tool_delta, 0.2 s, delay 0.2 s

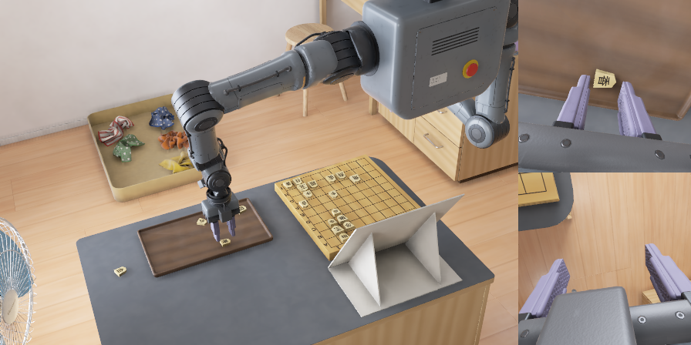R 342 1112 1888, -30 95 13, -41 -25 88, 94. L -184 1259 1429, 0 100 0, 91 -1 40, 36. Base. Camera 1305, -4 59 81, 100 7 0

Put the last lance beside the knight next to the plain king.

R500500500 L500501516 B500500500
